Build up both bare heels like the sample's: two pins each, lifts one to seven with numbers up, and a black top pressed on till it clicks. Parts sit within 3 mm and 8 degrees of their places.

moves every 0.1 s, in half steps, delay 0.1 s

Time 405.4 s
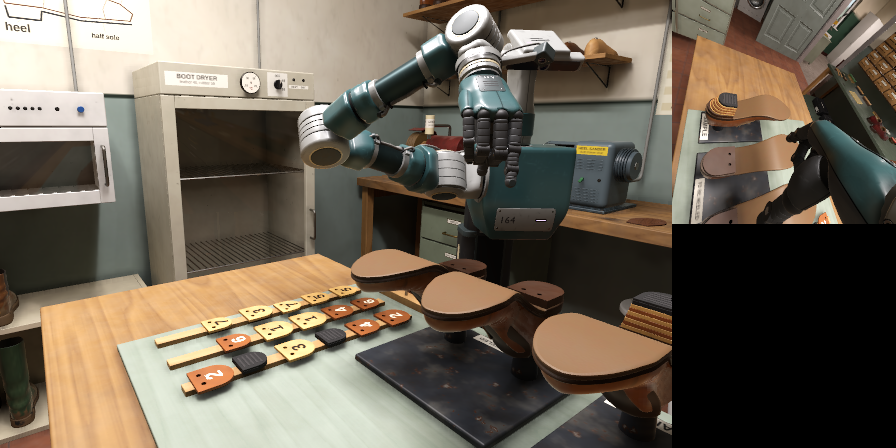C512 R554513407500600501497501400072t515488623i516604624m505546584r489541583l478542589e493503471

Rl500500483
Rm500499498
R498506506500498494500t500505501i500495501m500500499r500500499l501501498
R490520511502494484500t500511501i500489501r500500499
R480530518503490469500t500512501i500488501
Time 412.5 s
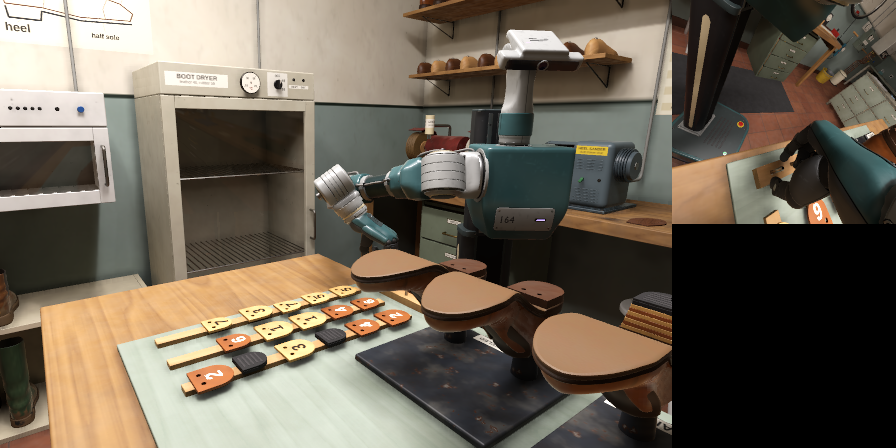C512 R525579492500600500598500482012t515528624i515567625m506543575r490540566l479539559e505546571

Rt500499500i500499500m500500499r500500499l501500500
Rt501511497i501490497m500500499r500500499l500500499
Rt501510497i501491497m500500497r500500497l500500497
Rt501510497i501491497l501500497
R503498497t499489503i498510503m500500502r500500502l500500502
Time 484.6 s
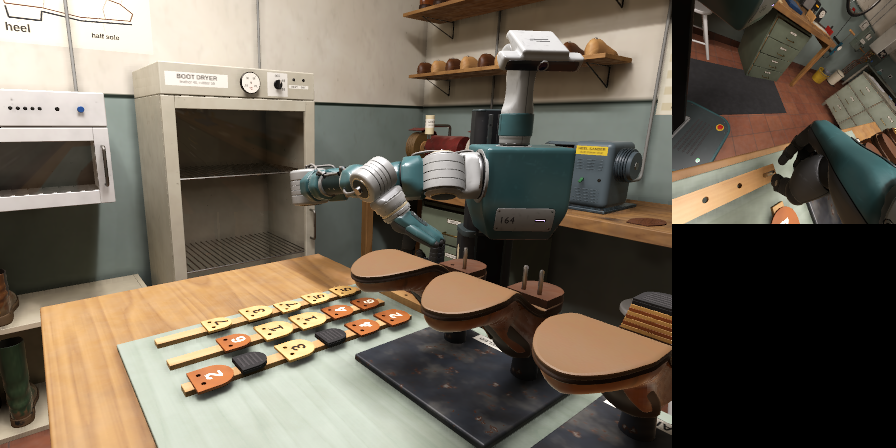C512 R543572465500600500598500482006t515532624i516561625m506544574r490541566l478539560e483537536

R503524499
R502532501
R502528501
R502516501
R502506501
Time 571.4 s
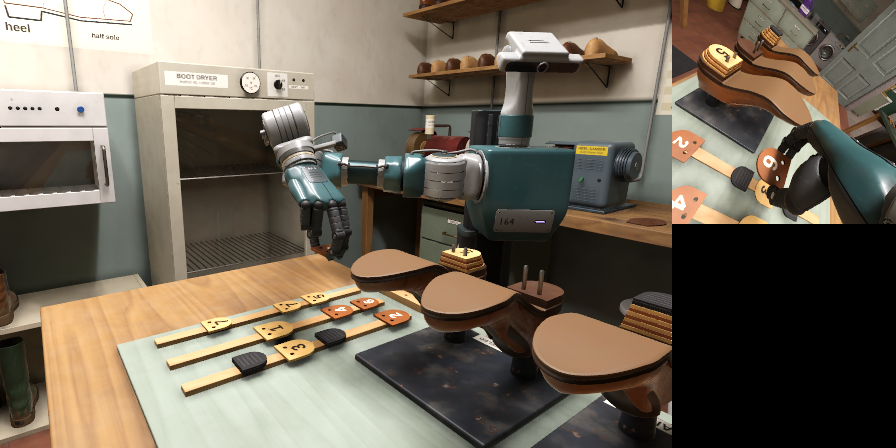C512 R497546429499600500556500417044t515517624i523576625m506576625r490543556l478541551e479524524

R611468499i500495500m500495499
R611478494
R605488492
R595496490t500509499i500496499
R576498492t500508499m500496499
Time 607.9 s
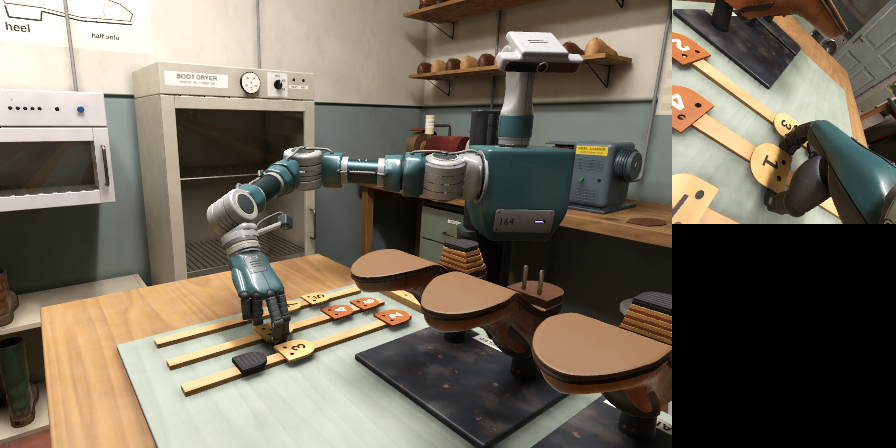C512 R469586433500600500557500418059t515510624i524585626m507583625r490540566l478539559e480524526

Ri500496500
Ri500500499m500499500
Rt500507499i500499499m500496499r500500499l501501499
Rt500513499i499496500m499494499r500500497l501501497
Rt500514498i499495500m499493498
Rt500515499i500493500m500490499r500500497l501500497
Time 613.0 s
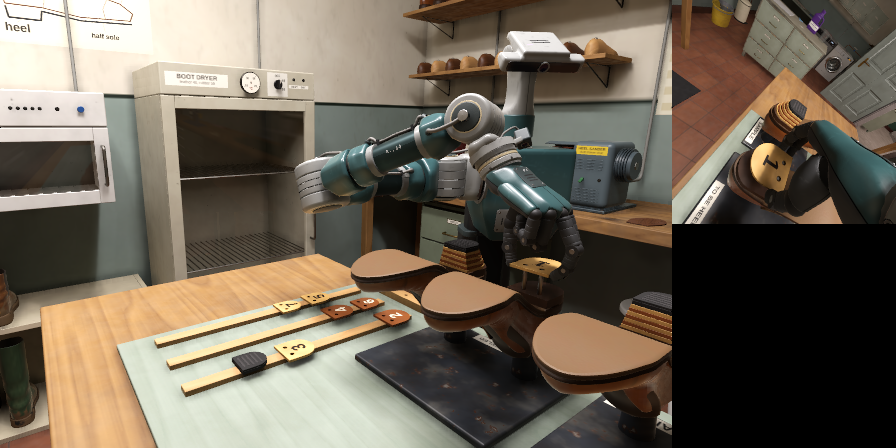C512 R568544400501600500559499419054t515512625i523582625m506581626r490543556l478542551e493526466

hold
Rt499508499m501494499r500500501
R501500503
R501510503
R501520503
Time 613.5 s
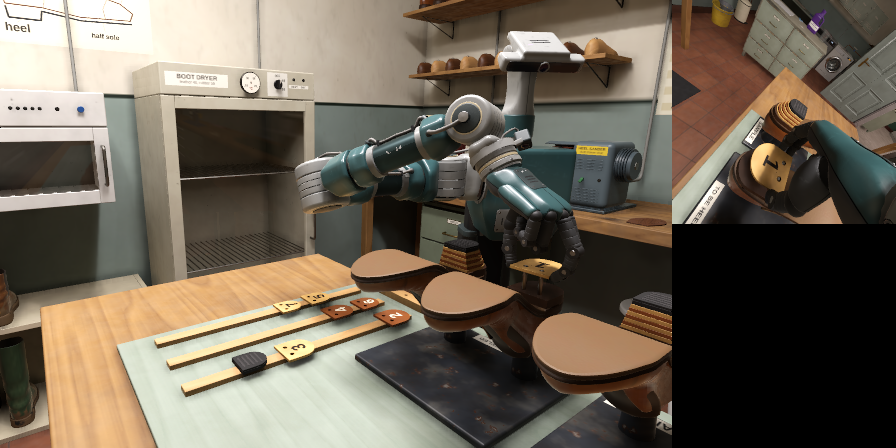C512 R568545400501600500559499419054t515512624i523581625m507581626r490543557l478542551e493526466

R503526503
R503526503
R501520503i500498500m500495499r500499500
R501514503l501499501
R501508503
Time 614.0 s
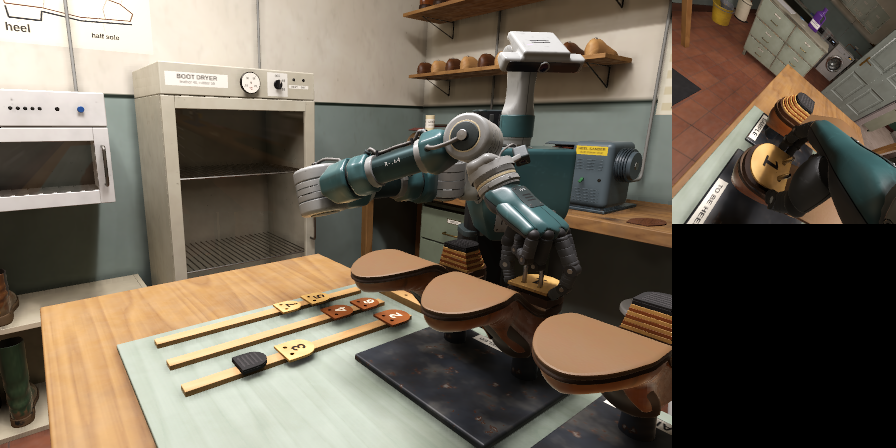C512 R568551400501600500559499419054t514512624i523581625m507581626r490543557l478542551e492528467

Rt501508500
hold
Rt501509500m499494499
Rt500510499i500497500l500501500
Rt500507499i500498500m500495499
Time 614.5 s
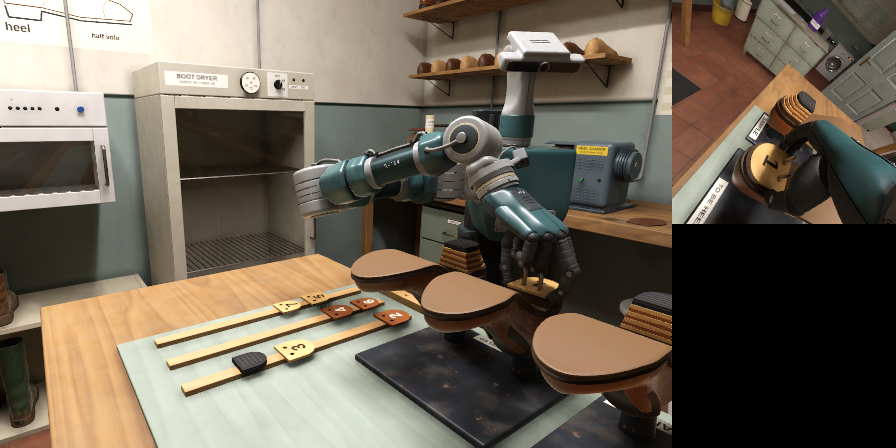C512 R568552400501600500559499419054t515512625i523582625m507581625r490542557l479541552e492529467

Rt500502500i500499500m500499500l500500499
Rt500499500i500501500m500501500l500499500
Rt500498500i500502500m500502500
Rt500498500i500503500m500502500
Rt500498500i500503500m500503500
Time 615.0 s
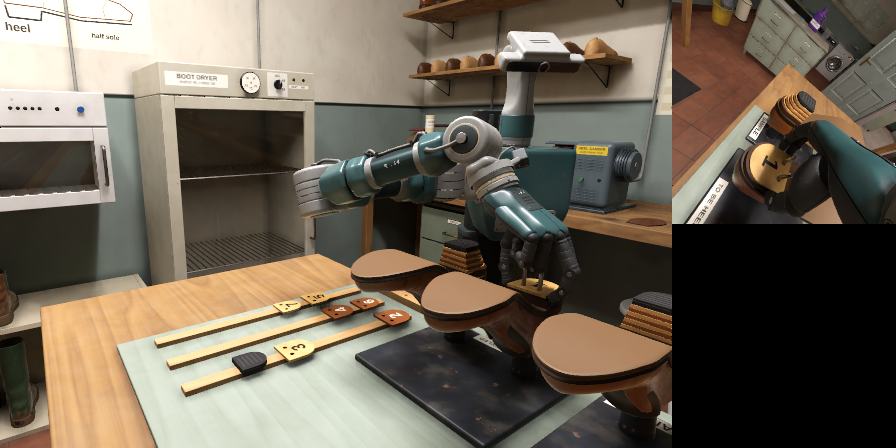C512 R568552400501600500559499419058t515510624i524583625m507583625r490542557l478541552e492529467

Rt500497500m500503500
Rm500503500r500500502l501500502
Ri500501500r500500504l500500503
Rr500499503l500499503
R502494501l501498503
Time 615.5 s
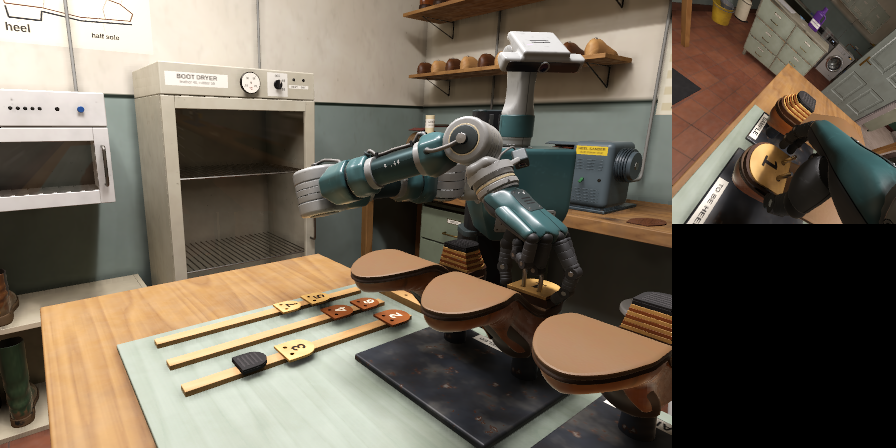C512 R568552400501600500559499419064t515507624i524586625m507586625r490542560l478541554e492529467

R497478497r500498504l501498503
R487458495l501499503e498482499
R475442499e497474508
R461438513r500500502
R447460544499502502500r500500502l500500501
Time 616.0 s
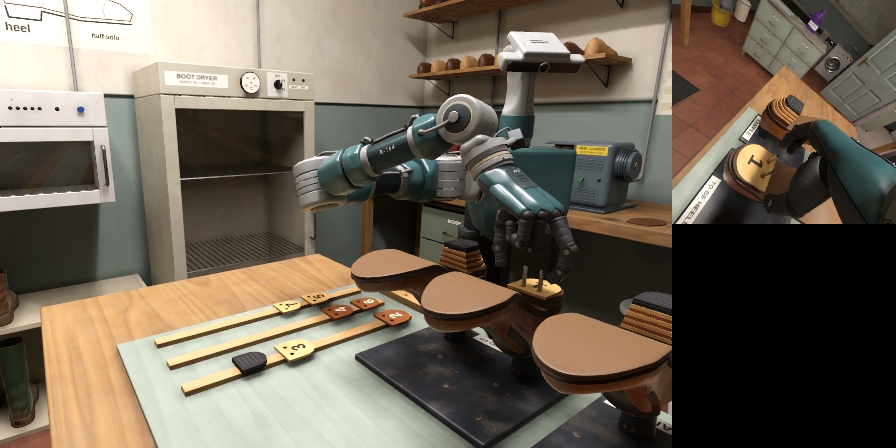C512 R564543399501600500559499419064t515507624i524586625m507586625r490540564l479538558e492525468

R439484571
R438500586l500501501
R440502589
R440502587
R438502586
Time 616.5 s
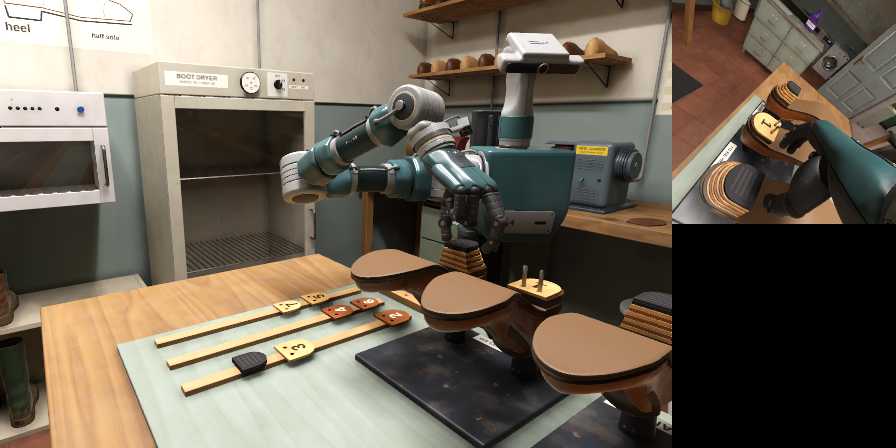C512 R547540418500600499558499419064t515507624i524586625m507586625r490540566l479539559e482525489

R438502586502502501500
R438506586
R440522580
R446540572
R458566555
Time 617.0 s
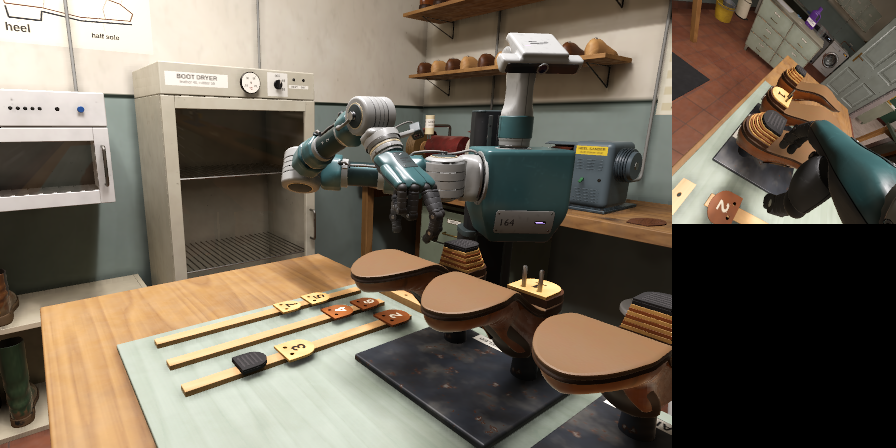C512 R531543440500600499557499418064t515507624i524586625m507586625r490540566l479539559e479524522

R472588535502502501500e521498587
R484602515
R492602504
R497596501
R499584502
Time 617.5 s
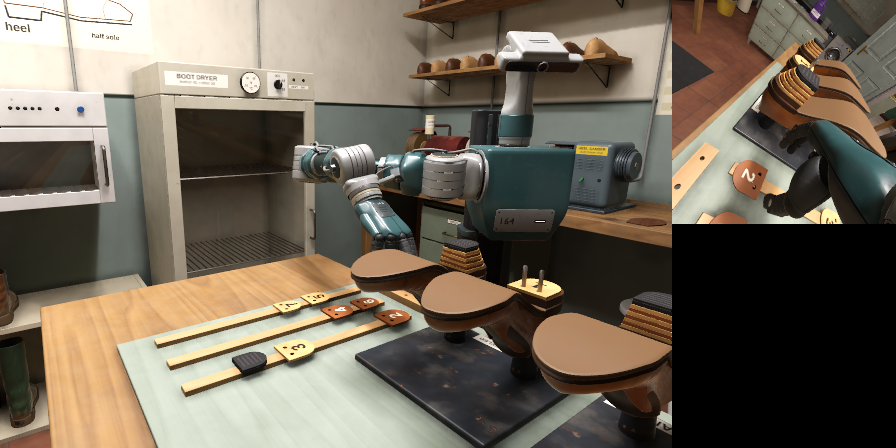C512 R525567447500600501557500418064t515507624i524586625m507586625r490540566l479539559e484523542

R500566500
R500546500
R502522501
hold
hold
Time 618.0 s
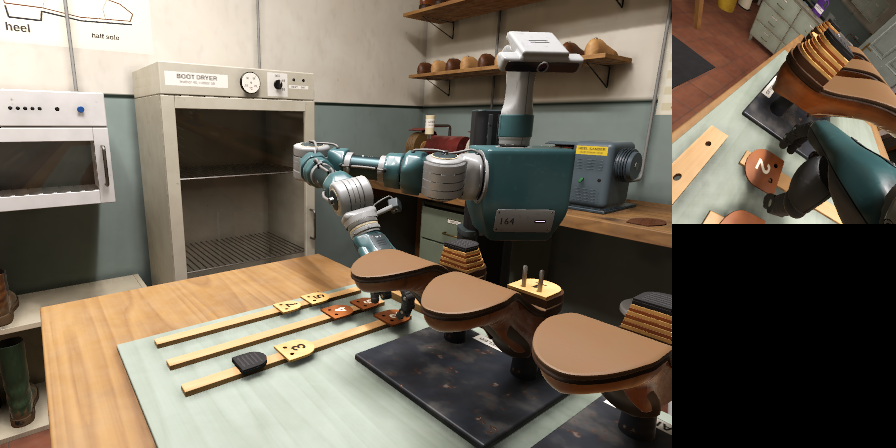C512 R524580447500600500557500418064t515507624i524586625m507586625r490540566l479539559e484521542

R503498499
R503502499
R503518499
R502530501e499508497
R500528500e499506497
R500518500
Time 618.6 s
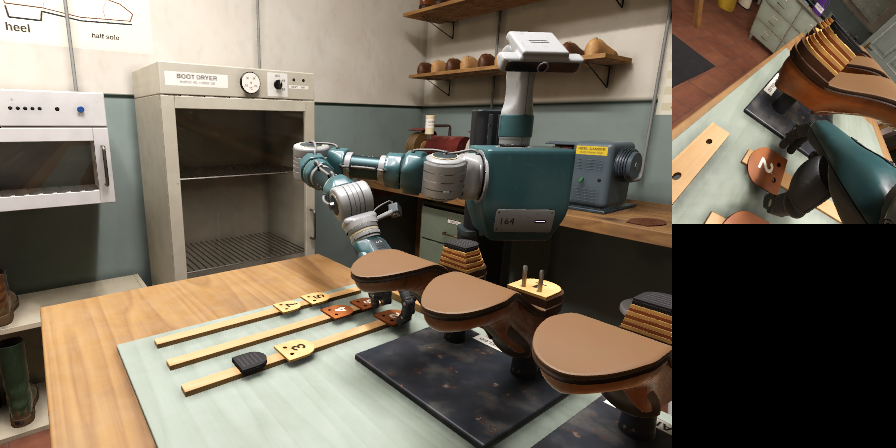C512 R524584447500600500557500418064t515507624i524586625m507586625r490540566l479539559e484522542

hold
R504502501
hold
hold
Rt500503500i500496500m500497500
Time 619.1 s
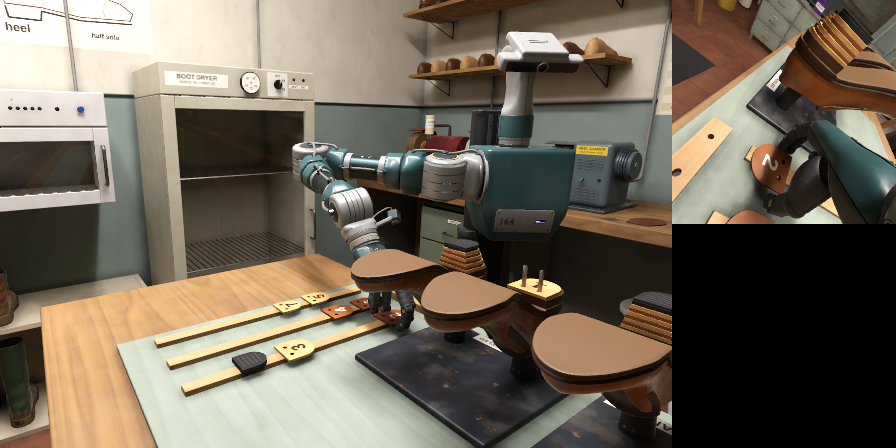C512 R524586447500600500557500418064t515507624i524586625m507586625r490540566l479539559e484522541

Rt500505500i500494500m500495500
Rm500495500
Rt500504500i500497500m500495500
Rm500499500
Rt501508499i500496500m500497499r500501498l500500499
Rt501514499i500493500m499495499r500500497l501500497
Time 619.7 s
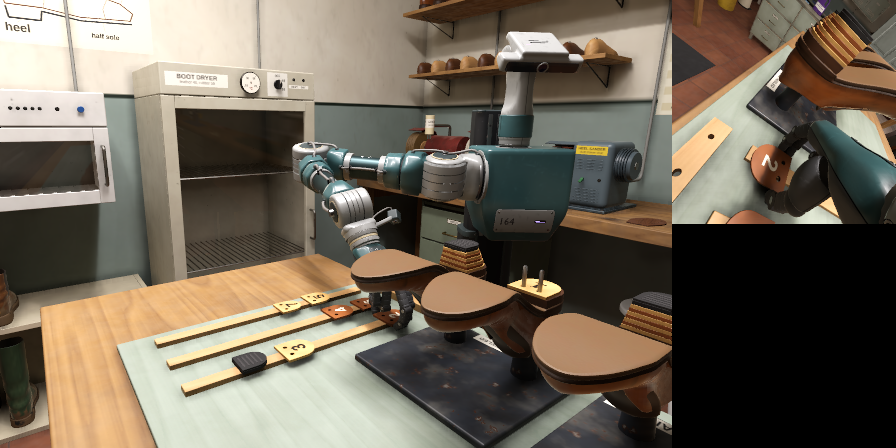C512 R524586447500600500557500418054t515511624i524581625m507581625r490540566l479539559e484522541

Rt501514499m499494499r500500497
Rt500515498i499491499m500492498r500500497l501501497
Rt500513499m500492499r500500497
R503496499t500511499i499493499m500493499r500500497l500500498
R503482499t501510499m500495499r500500497l500500498
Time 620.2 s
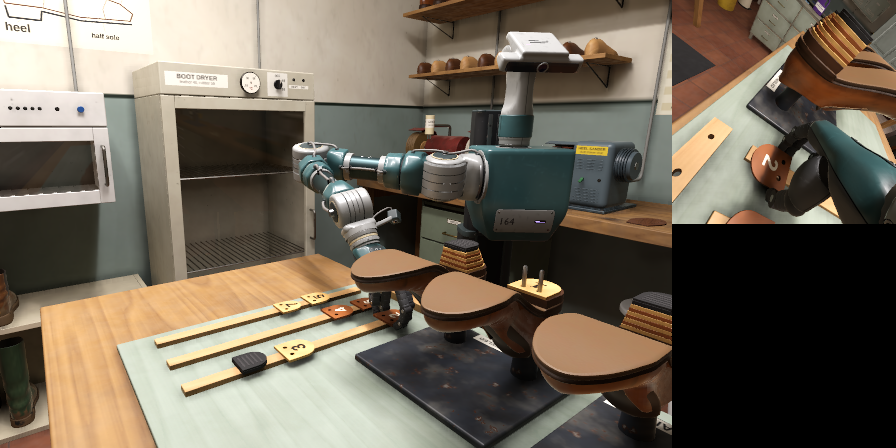C512 R524586447500600500557500418051t515514624i524580625m506580625r490540562l479540556e484522541

R502464501t501509499i500495499m500496499l500500498
R502444501t501507500i500496500m500497500r500501498l500501498
R502428501
R503412499r499501499
R504402495t500509499i499495500m500496499r499501499
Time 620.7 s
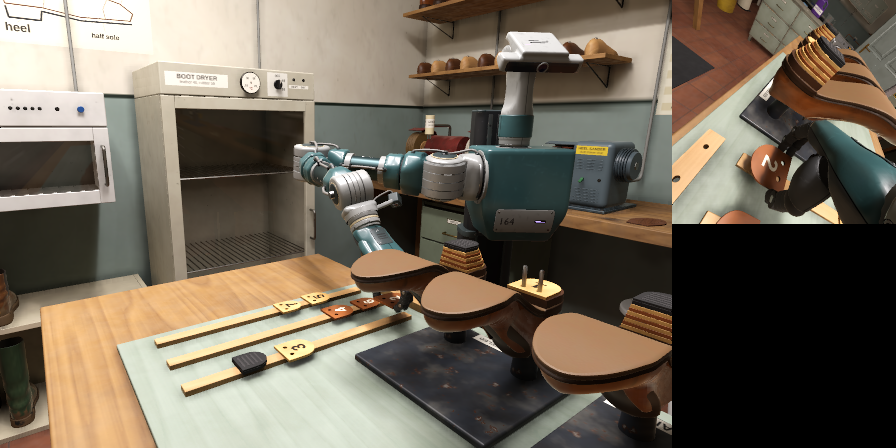C512 R524575447500600500557500418052t515512625i524579625m507580625r490541558l479541553e484522543

R503396492500500500500t500510499l500501499e492514476
R507396488r500501499
R517404472i500495499r500501499
R530416454
R544440433
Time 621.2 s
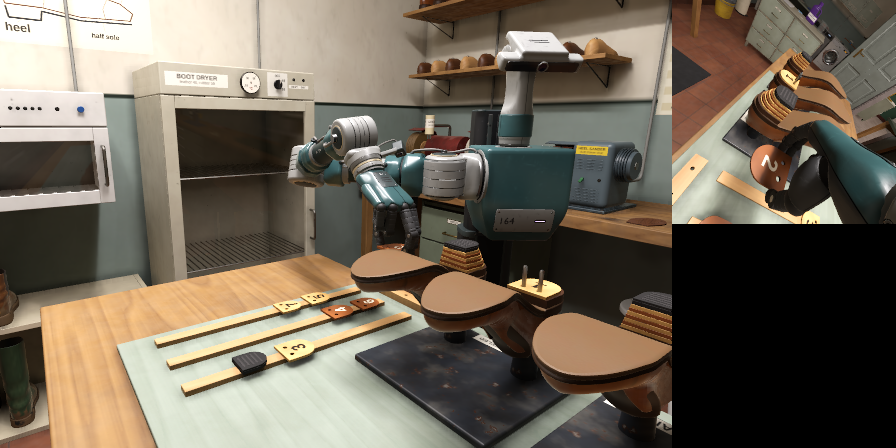C512 R525549444500600500557500417052t515513625i523579626m507580625r490542557l478542552e481524534

R553464419
R558484413
R560494411
R560500411
R559500415498502499500
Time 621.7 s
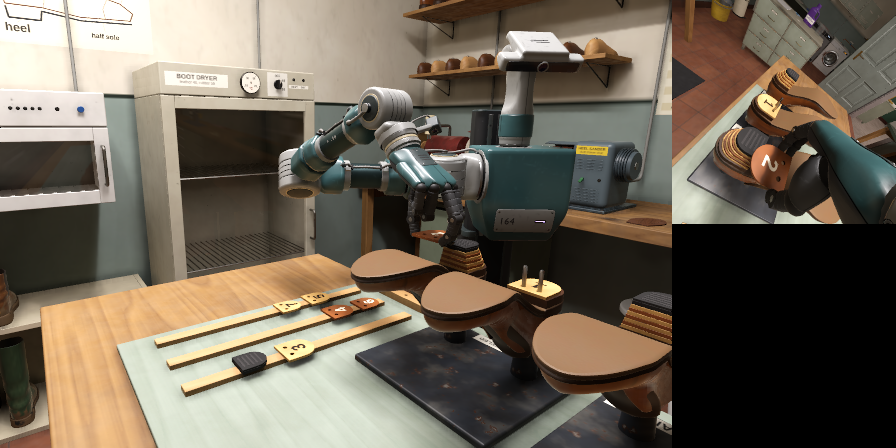C512 R538540422500600500557501418052t515513625i524579625m507580625r490542557l478542552e480525500

R554500424
R546500434e530498426
R537498447e525494443
R527498463
R514498484
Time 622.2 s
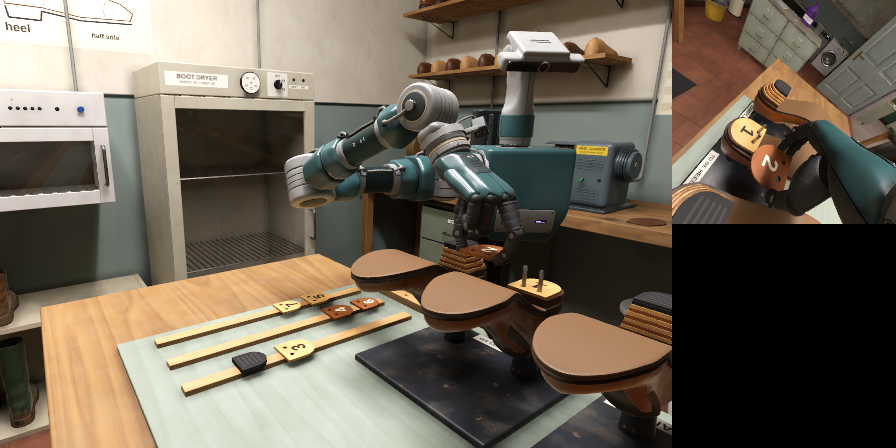C512 R551540402500600500556500417052t515513625i524579625m507580625r490542557l478542552e487525477

hold
hold
hold
R506500502
R517500500500498500500
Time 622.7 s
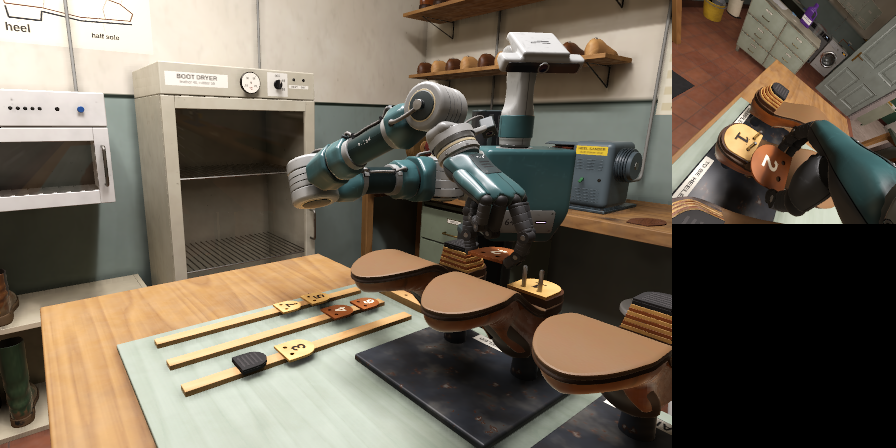C512 R552540400500600500556500417052t515513625i524579625m507580625r490542557l478542552e488525474

R532502499
R549504501500498500500
R558504500500496500500
R553504500
R542504501
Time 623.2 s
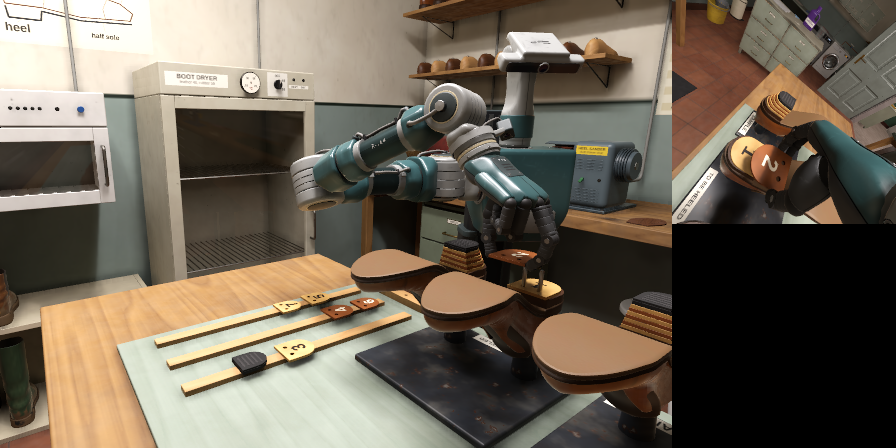C512 R561541400500600500558500418052t515513625i524579625m507580625r490542557l478542552e491525469

R529504502t502509499r500501499
R516506502500498500500
R508508503
R504508501
R502508501
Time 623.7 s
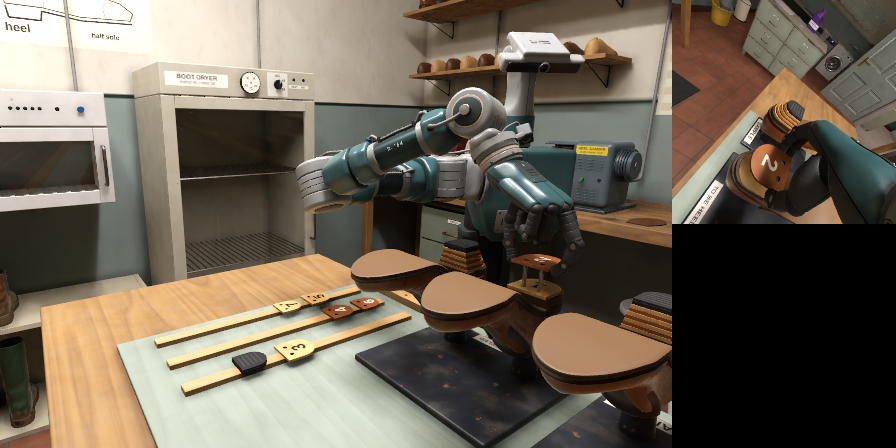C512 R568543399500600500559500419052t516513624i524579625m507580625r490543556l478542552e494525465

R501508503
R501506503
Rt499509500m500497500
hold
hold
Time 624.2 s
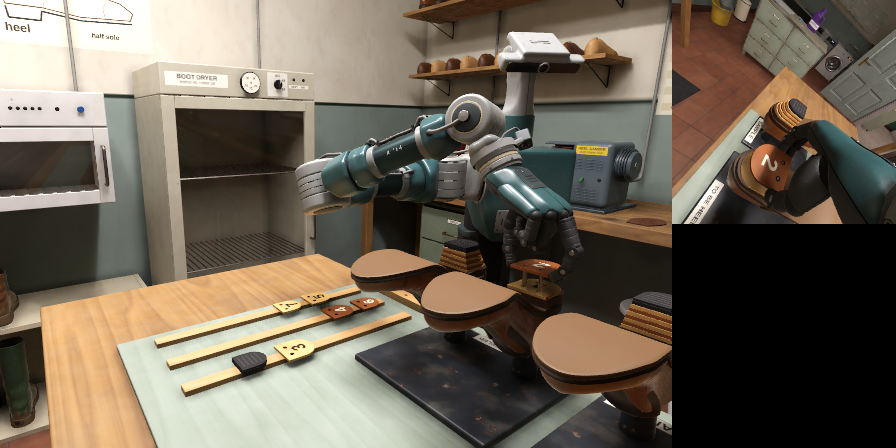C512 R568545399500600500559500419052t516512625i524579625m507580625r490543556l478542552e493526465

R503508503500504500500
R503518503t501510499m500496499
R503524503500504500500m500495499
R502524501
R502520501l500500499
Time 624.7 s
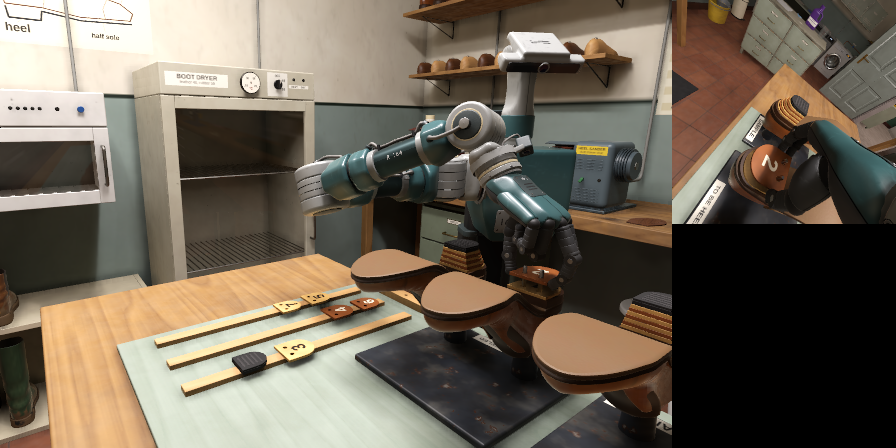C512 R568548399500600500557500418052t515513625i524579625m507580626r490543556l478542552e493527466

R503514503t501509499m500496499
R503506503t501507499i499496500m500497499l501500500
Rt501505499i499497500m500498500r500499501l501499501
Rt501508499i499496500m499497500r500499502l501499502
Rt501510499i500495499m499496499r500500501l500500501
